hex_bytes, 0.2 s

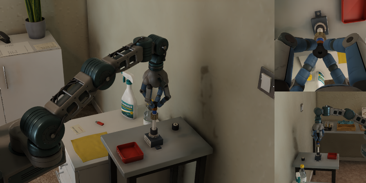R 80 825 1433, 0 100 0, -86 0 51, 23, tips 0 -22 155, 21 0 156, 0 20 155, -21 0 155. Base. Camera 1028, 0 47 88, 100 -1 0

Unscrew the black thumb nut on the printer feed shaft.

800801801804809303F2C800800800800800800800800800800800800800800800
